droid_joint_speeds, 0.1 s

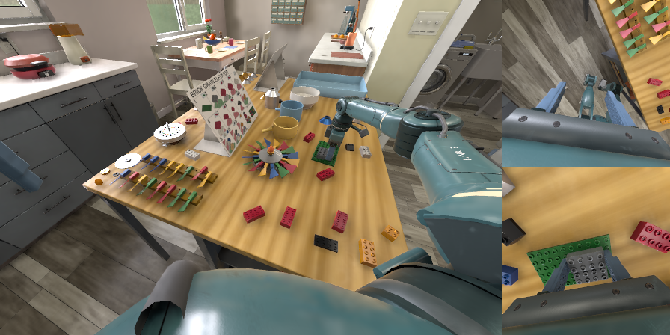R joints 81 50 -99 36 99 -77 124, 535 -550 830, -2 -1 -100, -66 75 0, 62. L joints 141 57 -113 116 122 -98 61, 356 248 1121, 1 2 -100, 10 -100 -2, 73. Torso joints 366. Base. Head -20 44. Camera 106 -28 1298, 68 -25 -69, -34 -94 0

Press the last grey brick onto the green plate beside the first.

[0.00, 0.00, 0.00, 0.00, 0.00, 0.00, 0.00, 0.52, 0.00, 0.00, 0.00, 0.00, 0.00, 0.00, 0.00, 0.33, 0.000, 0.000, 0.000, 0.00, 0.00, 0.00]
